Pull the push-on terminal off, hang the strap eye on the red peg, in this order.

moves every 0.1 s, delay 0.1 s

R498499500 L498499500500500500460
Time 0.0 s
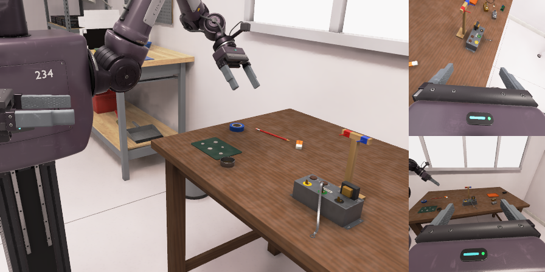C522 R448544382593507537537490408110e353605356 L532568510545573449438484423110e477481486

L501502496501498501460e498498495
L506507490501494502460e498497485
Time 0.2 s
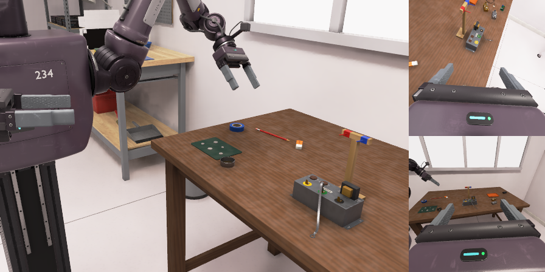C522 R448544382593507537537490408110e353605356 L532568510545573449439484423110e477481486

L512513482502489504500e503499471
L518518475504485506500e507501457
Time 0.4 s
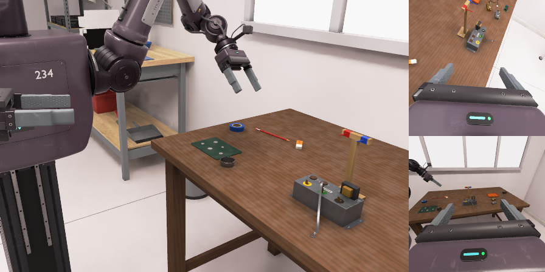C522 R448544382593507537537490408110e353605356 L534570507547575453444484419105e477480483

L522522469505482506460
R499500500 L523525466505480506460
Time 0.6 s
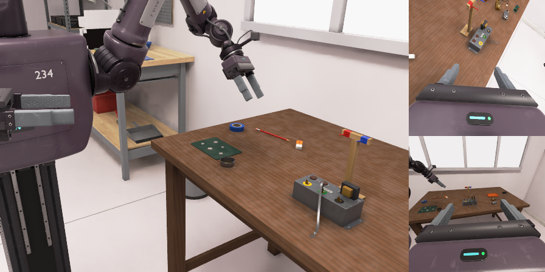C522 R448544382593507537537490408110e353605356 L539575501548579461455484412076e478481474

L523526466505478505469
L523525466505478504500
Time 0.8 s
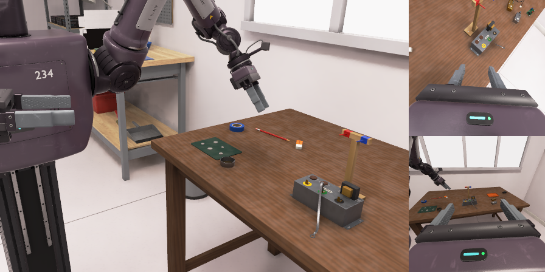C522 R449544382593507537537490408110e353605356 L545581493549582472470486406047e480482462

L523525465504478503500e493519446
L524525465504477502500e491522449
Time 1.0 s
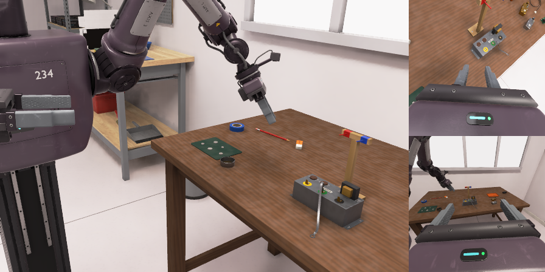C522 R449544382593507537537490408110e353605356 L550587486550585484487489402038e480486449

L524524466504477501500e491526451
L524524466505478500500e491529456
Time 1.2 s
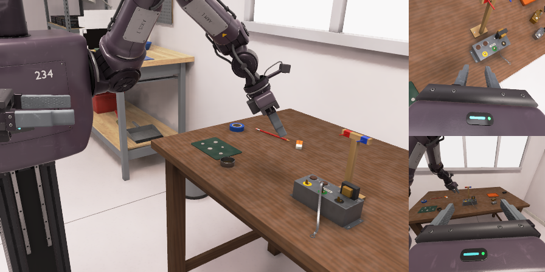C522 R448544382593507537537490408110e353605356 L554592480551586492500491400038e478491439

L525524465505478499500
L525523464504477498500
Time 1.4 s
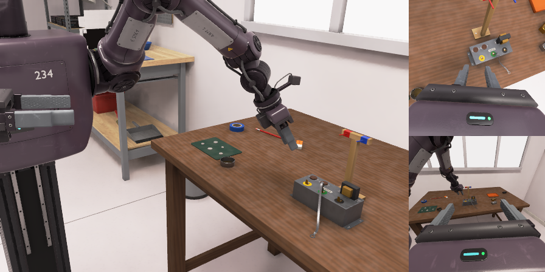C522 R448544382593507537537490408110e353605356 L561599470550586507521495402038e476497429

L523522466504478497500
L520520470504481497500
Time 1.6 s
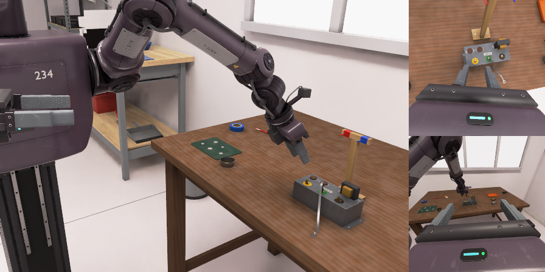C522 R448544382593507537537490408110e353605356 L567604462550585518538498407038e475504422

L516516476503485497500
L511511484502489497500
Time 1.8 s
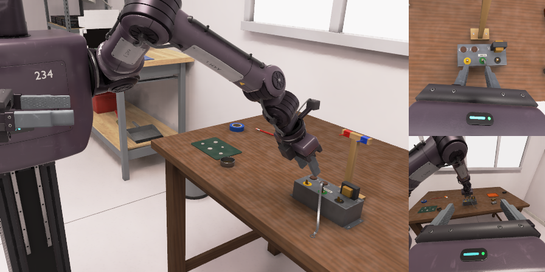C522 R448544382593507537537490408110e353605356 L571609456548583528550500413038e475510417

L505505491501494498500
L501501497
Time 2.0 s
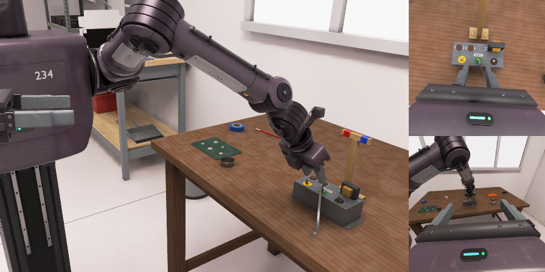C522 R448544382593507537537490408110e353605356 L573611453547582532556500417038e476514416

L500499500500500500500
hold
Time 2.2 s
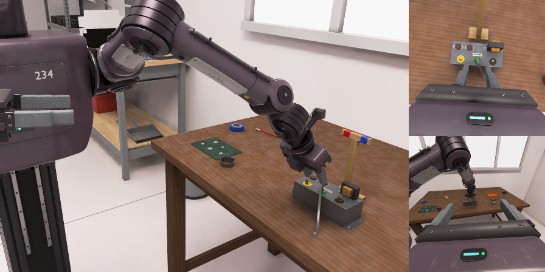C522 R448544382593507537537490408110e353605356 L573611452547582533557500418038e476514415

hold
L502504503
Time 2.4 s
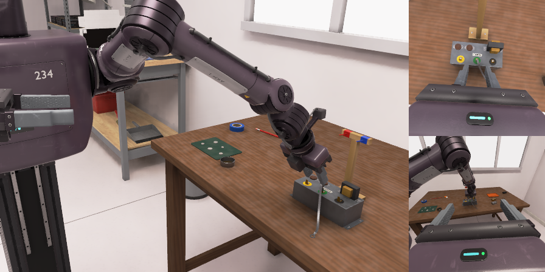C522 R448544382593507537537490408110e353605356 L573611452547582533557500418038e476514415

L506510506
L510516508
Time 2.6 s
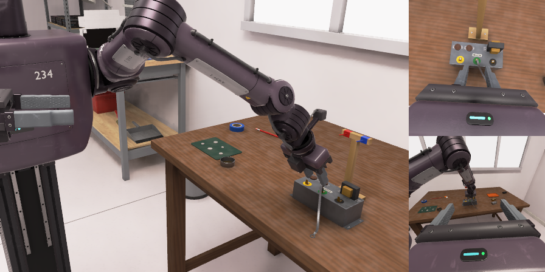C522 R448544382593507537537490408110e353605356 L574612452547582533557500418038e477515415

L512520510
L511519509
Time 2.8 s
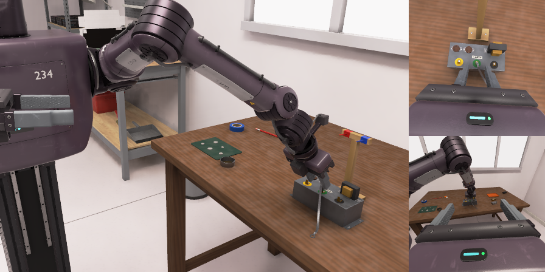C522 R448544382593507537537490408110e353605356 L577617454547582533557500418038e480517416

L508513506
L503506503
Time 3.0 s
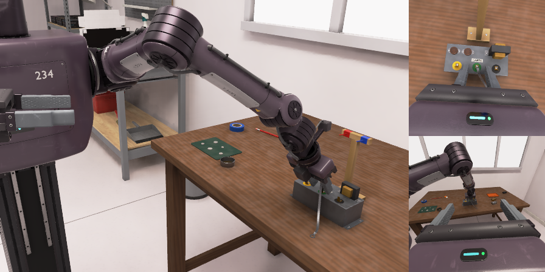C522 R449544382593507537537490408110e353605356 L579621456547582533557500418038e484521417

L500501502
hold
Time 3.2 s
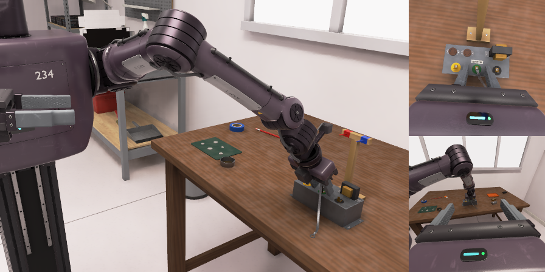C522 R448544382593507537537490408110e353605356 L580622457547582533557500418038e485522417

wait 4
L498498500
Le501498502
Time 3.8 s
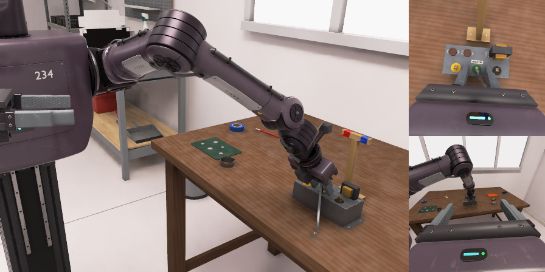C522 R448544382593507537537490408110e353605356 L580622457547582533557500418038e486522418

hold
hold
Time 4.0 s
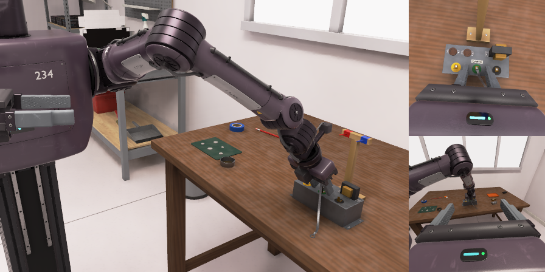C522 R448544382593507537537490408110e353605356 L580622457547582532557500418038e486521418

L499499501
L499499501500500500462
hold
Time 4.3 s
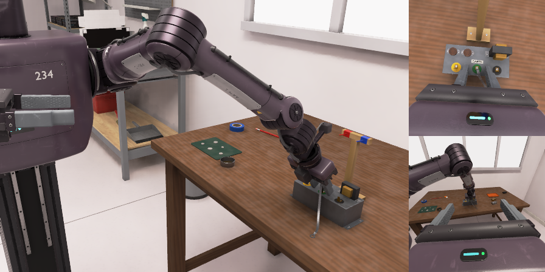C522 R448544382593507537537490408110e353605356 L580622457547582533557500418038e486521418

hold
hold
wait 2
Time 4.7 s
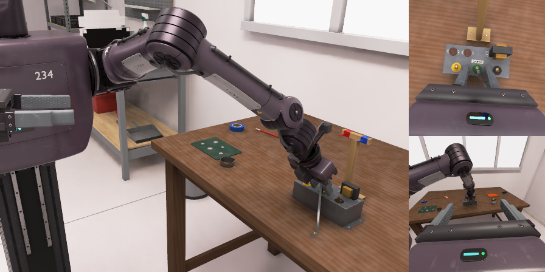C522 R448544382593507537537490408110e353605356 L580622457547582533557500418030e486521418

hold
hold
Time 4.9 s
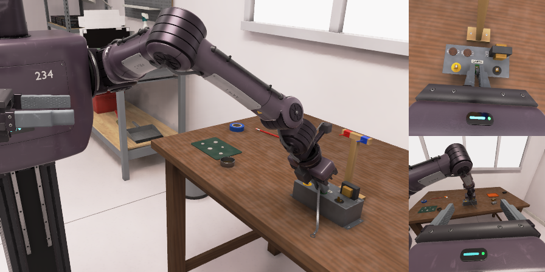C522 R448544382593507537537490408110e353605356 L580622457547582533557500418008e486521418

L499499501501500501500
L498498501506500504500
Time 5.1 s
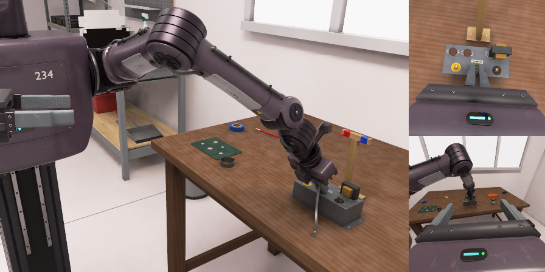C522 R448544382593507537537490408110e353605356 L580622457547582533557500418007e486521418

L498496500508500505500
L498495500501500500500
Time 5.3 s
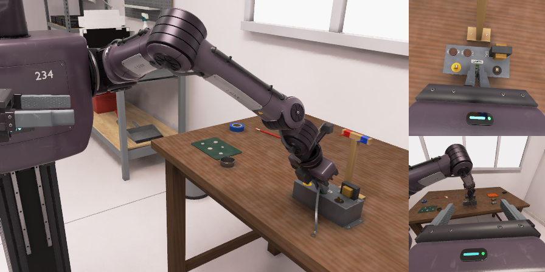C522 R448544382593507537537490408110e353605356 L580622457545582535556505418007e486522418

L498494500492500494500
L498494500488500492500
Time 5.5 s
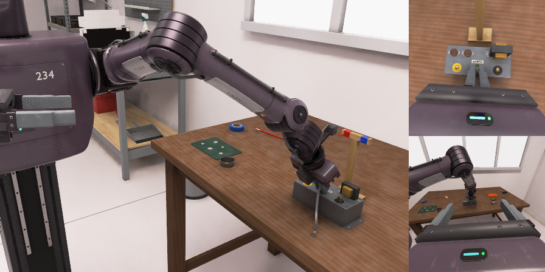C522 R449544382593507537537490408110e353605356 L580622457543582538556508418007e485522417

L498494500490500493500
L498494500500499499500
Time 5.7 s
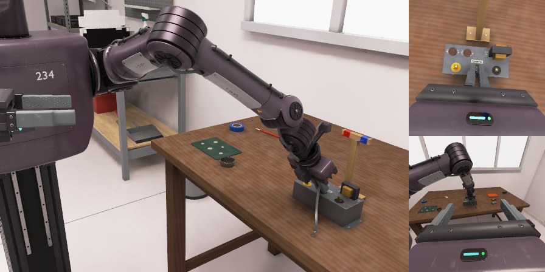C522 R449544382593507537537490408110e353605355 L580622457549582529556496417007e486520419

L498494500509499505500
L498494500512500507500
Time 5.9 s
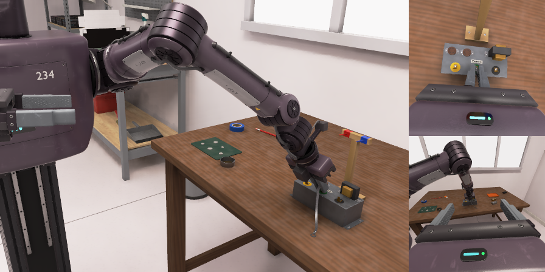C522 R449544382593507537537490408110e353605356 L580621457549582528557494418007e486520419

L498494500510501505500
L498494500500500499500
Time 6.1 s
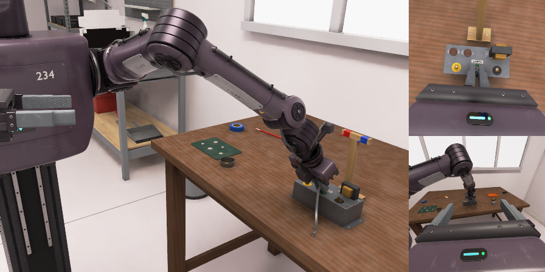C522 R449544382593507537537490408110e353605356 L580621457544582536557505418007e485522418

L498494500492500493500
L498494500489500491500
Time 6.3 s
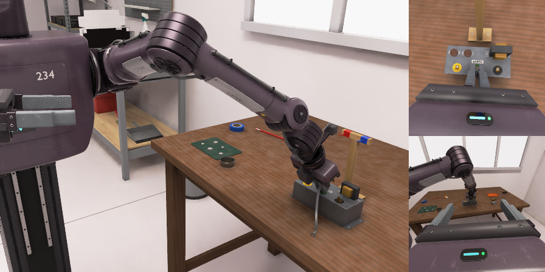C522 R449544382593507537537490408110e353605356 L580621457544582537557507418007e485522417

L498494500491500493500
L498494500500500499500
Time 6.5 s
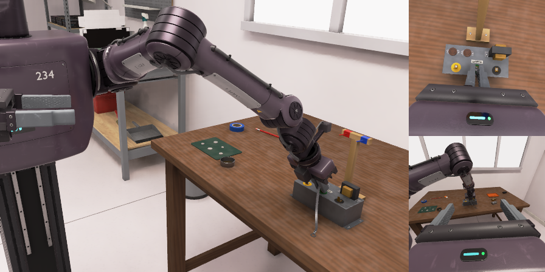C522 R449544382593507537537490408110e353605356 L580621457549582529556496417007e485520418

L498494500508499505500
L498494500512499507500
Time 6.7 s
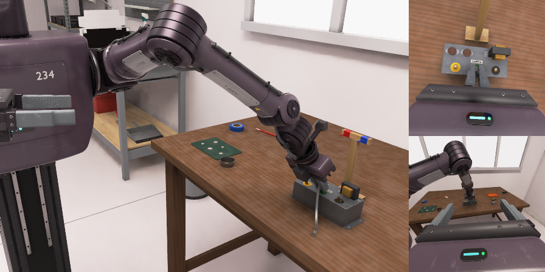C522 R449544382593507537537490408110e353605356 L580621457550582528556494417007e485520418

L497494500510500505500
L498495500500501499500
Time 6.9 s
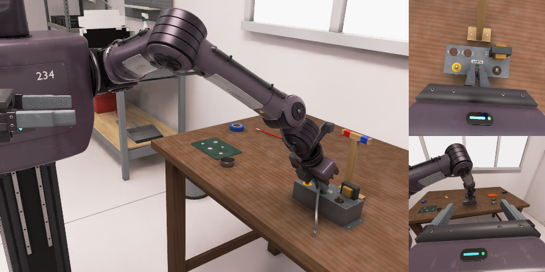C522 R449544382593507537537490408110e353605356 L580621457544582536557505418007e485522417

L498495500492501494500e501490505
L498495500489500491500
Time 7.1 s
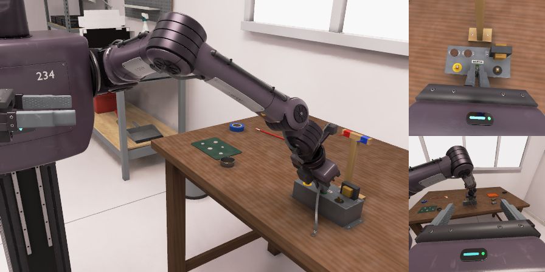C522 R449544382593507537537490408110e353605356 L580621457544582537557507418007e485522417

L498495500491499493500
L498495500500500499500
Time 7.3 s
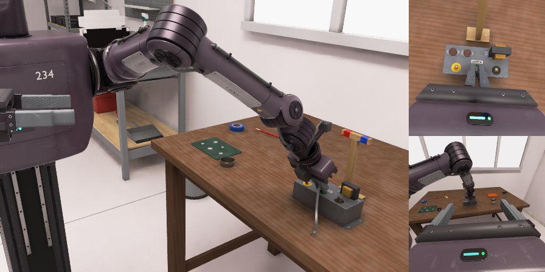C522 R448544382593507537537490408110e353605356 L580621457549582529556495417007e485520419

L498495500508500505500
L498495500512500507500
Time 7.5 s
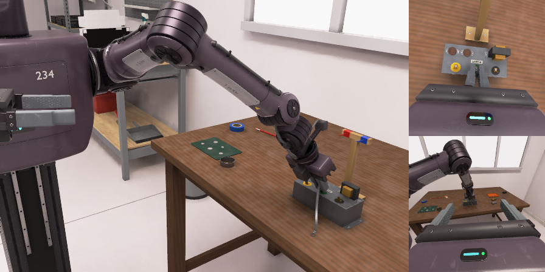C522 R449544382593507537537490408110e353605356 L580621457550582528556494418007e485519419

L498495500510500506500
L498495500501500499500
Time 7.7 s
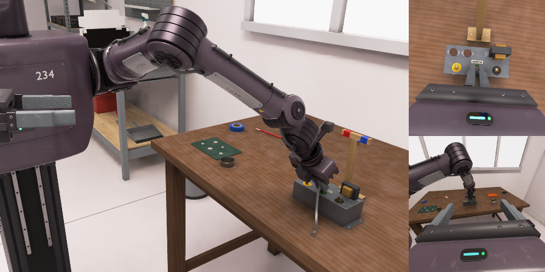C522 R449544382593507537537490408110e353605356 L580621457544582536557505418007e485521418

L498495500492500493500
L498495500488500491500
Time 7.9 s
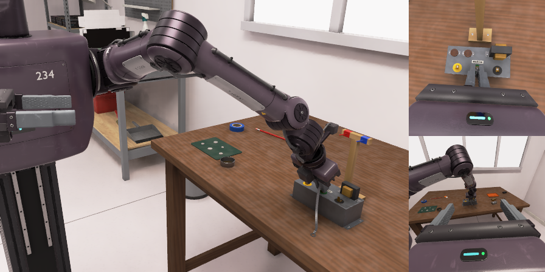C522 R449544382593507537537490408110e353605356 L580621457544582537557507418007e485522417

L498495500491500493500
L498495500500500499500
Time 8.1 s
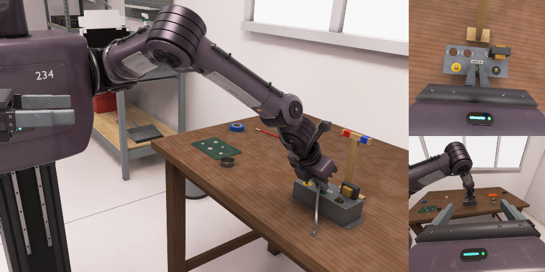C522 R448544382593507537537490408110e353605356 L580621457549582529557495418007e485520419

L498495500508500505500
L498495500512500508500
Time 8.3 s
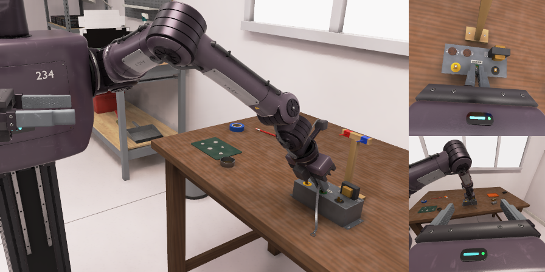C522 R449544382593507537537490408110e353605356 L580621457550582528556494418007e485519419

L498495500510500506500
L498495500501500499500
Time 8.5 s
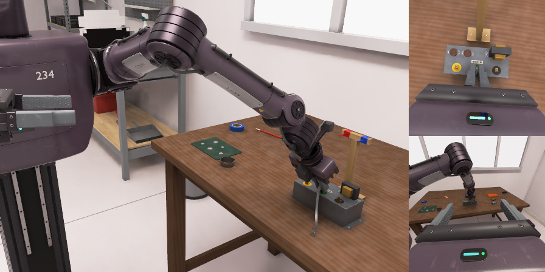C522 R449544382593507537537490408110e353605356 L580621457544582535557505418007e485521418

L498495500492500493500
L498495500489500491500
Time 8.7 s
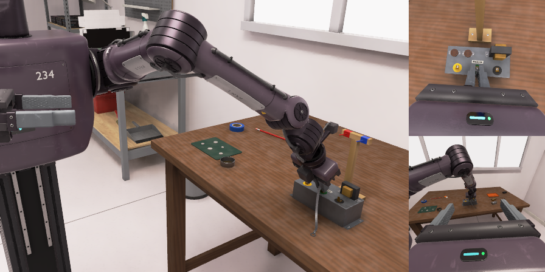C522 R449544382593507537537490408110e353605356 L580621457544582537557507418007e485522417

L498495500491500493500
L498495500500500499500
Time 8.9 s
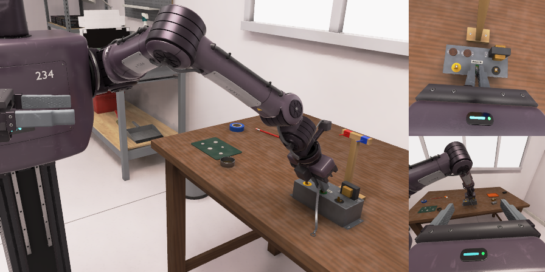C522 R449544382593507537537490408110e353605356 L580620457549582529557495418007e485520418

L498495500509500505500
L498495500512500507500
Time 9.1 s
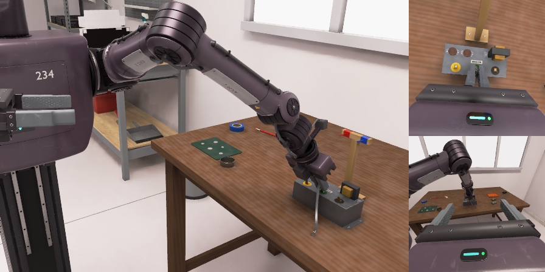C522 R449544382593507537537490408110e353605356 L580620457550582528556494418007e485519419

L498496500510500506500
L498496500501500500500
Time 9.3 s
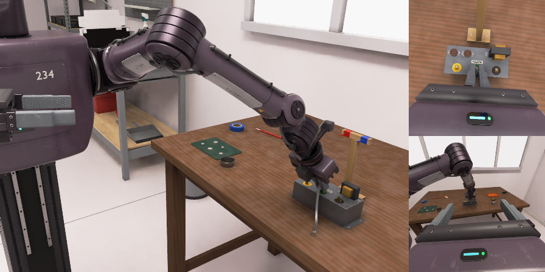C522 R449544382593507537537490408110e353605356 L580620457545582536557505418007e485522417

L497496500493500494500e500491504
L498496500494500495500e500491504
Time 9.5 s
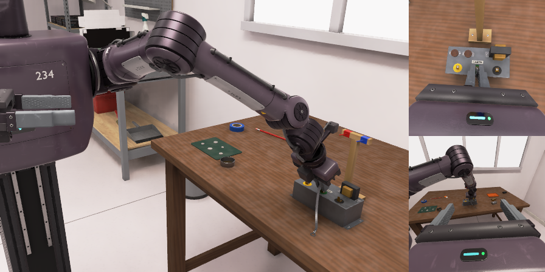C522 R449544382593507537537490408110e353605356 L580620457543582539557509418007e485522417

Le500498501
L498500500
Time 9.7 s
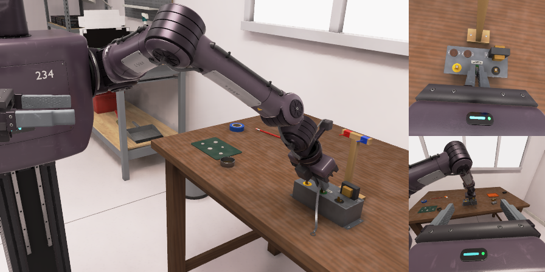C522 R448544382593507537537490408110e353605356 L580619457548582533557500418007e485519418

L498502500
hold
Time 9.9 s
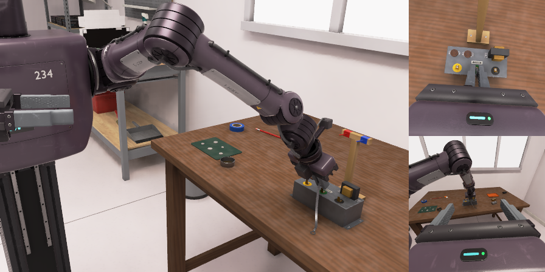C522 R448544382593507537537490408110e353605356 L580619457548582533557500418007e485520418

hold
L497500501
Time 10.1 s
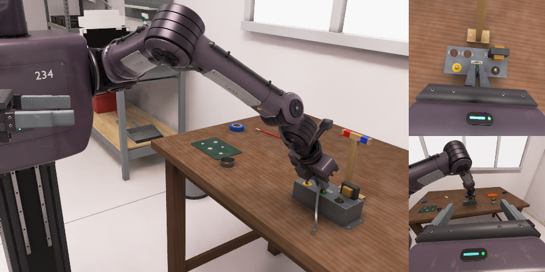C522 R448544382593507537537490408110e353605356 L580619457547582533557500418007e485520418

L497501501
hold
